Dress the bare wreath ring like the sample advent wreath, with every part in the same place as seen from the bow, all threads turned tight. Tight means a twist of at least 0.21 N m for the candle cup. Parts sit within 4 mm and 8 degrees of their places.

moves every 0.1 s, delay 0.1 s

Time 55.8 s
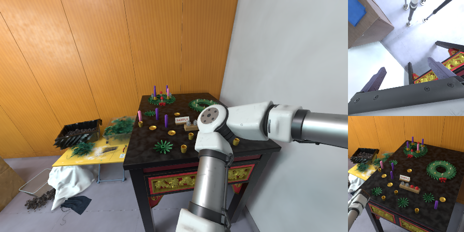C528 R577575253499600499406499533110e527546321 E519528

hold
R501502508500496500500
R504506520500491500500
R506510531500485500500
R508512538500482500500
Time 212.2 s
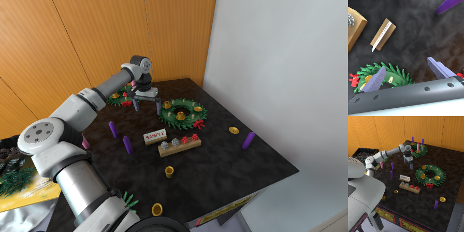C538 R459596371500600500403500524110e418559294 E482538

R475500448499503500500e473493448
R478500447499503500500
R483500445499503500500
R488501444499503500500
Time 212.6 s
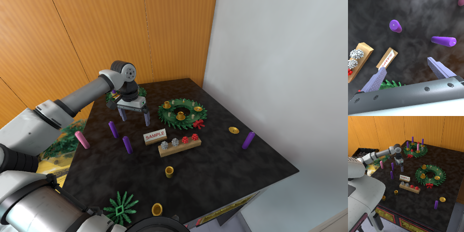C538 R451595353499600500404500528110e410557278 E482538

R495502443499503500500
R501504444499503500500
R504514448499503500500
R505524455e492516461
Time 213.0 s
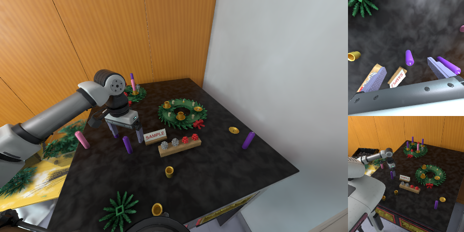C538 R450596330499600500405499532110e404560259 E482538

R503529470499501499500e494518472
R502527485e496516485
R501518496e498509495
hold
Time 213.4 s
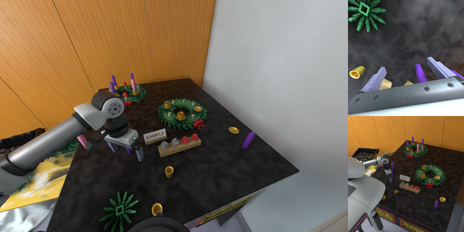C538 R451607319500600499406500534110e401567247 E482538

hold
hold
R500500500 B496501500
B486504500
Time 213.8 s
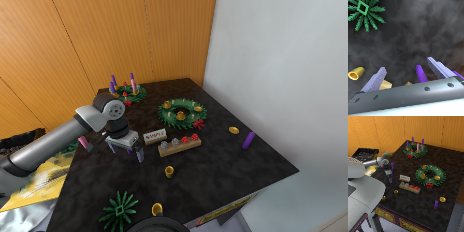C538 R451608319500600499406500534110e401567247 E482538

B471507500
B457510500
B446513501
B441515501
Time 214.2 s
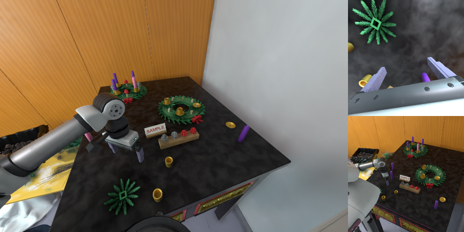C538 R451608319500600499406500534110e401567247 E482538

B442515501
B448513500
B458510500
B471507500
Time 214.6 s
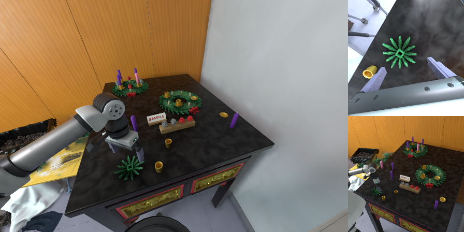C538 R451607319500600499406500534110e401567250 E482538

B487503500
hold
hold
hold
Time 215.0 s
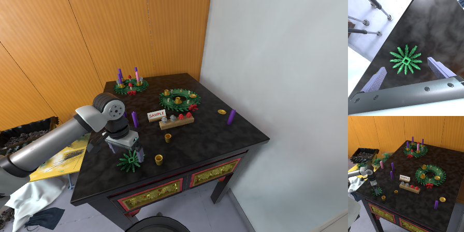C538 R451608319500600499406500534110e401567246 E482538

hold
hold
hold
R501512501
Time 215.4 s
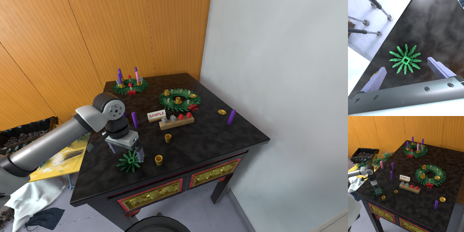C538 R451608319500600499406500534110e401567247 E482538

R502523501500500499500
R502528500
R500525500
R500515500
